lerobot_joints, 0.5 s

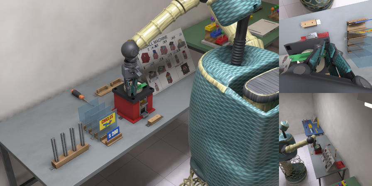R joints 118 12 62 112 -68 -61 -76, 575 128 184, -2 0 -100, 28 96 0, 16. Torso joints 596. Base. Camera -712 978 1191, 68 -48 -55, -58 -82 0
{"j1.pos": 118.4, "j2.pos": 12.0, "j3.pos": 61.9, "j4.pos": 112.3, "j5.pos": -68.2, "j6.pos": -61.2, "j7.pos": -76.2, "grip.pos": 14, "t1.pos": 596.4, "forward.pos": 0.0, "left.pos": 0.0, "turn_left.pos": 0.0}

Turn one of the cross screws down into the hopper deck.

{"j1.pos": 114.6, "j2.pos": 14.5, "j3.pos": 65.6, "j4.pos": 112.7, "j5.pos": -71.8, "j6.pos": -66.3, "j7.pos": -116.0, "grip.pos": 0, "t1.pos": 595.8, "forward.pos": 0.0, "left.pos": 0.0, "turn_left.pos": 0.0}
